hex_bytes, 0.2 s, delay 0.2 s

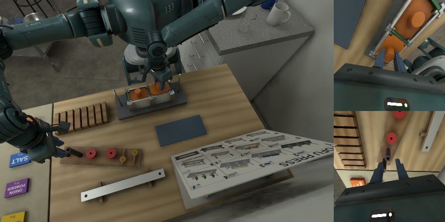R -355 535 130, 0 100 -1, 51 -1 -86, 34. L -34 556 404, 0 100 0, -63 1 77, 25. Base. Camera 669, 0 89 45, 100 1 0

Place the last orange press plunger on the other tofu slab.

800800800800800800B117FF7FF83B800800800FFA800800800
